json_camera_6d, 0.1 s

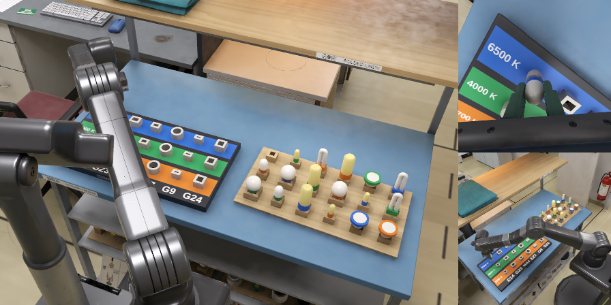R -383 -150 1646, -1 70 71, 94 -24 25, 25. Base. Camera 1997, 1 -70 -71
{"arm": {"position": [-0.383, -0.150, 1.646], "rotation": [-0.347, -0.669, 0.658, 0.938, -0.242, 0.249], "gripper": 0.025}, "base": [0.000, 0.000, 0.000]}

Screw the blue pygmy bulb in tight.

{"arm": {"position": [-0.383, -0.150, 1.647], "rotation": [0.126, -0.704, 0.699, 0.992, 0.096, -0.081], "gripper": 0.017}, "base": [0.000, 0.000, 0.000]}
